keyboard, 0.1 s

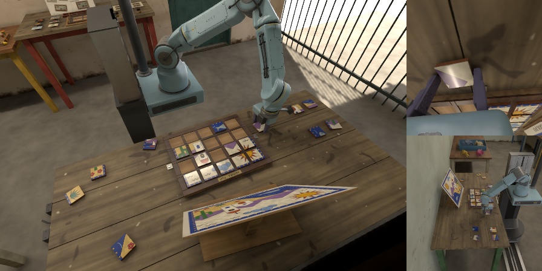R 235 639 594, -1 100 -1, 45 0 -89, 62. Base. Camera 656, -3 75 66, 100 4 0

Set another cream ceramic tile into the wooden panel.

> d1 x14
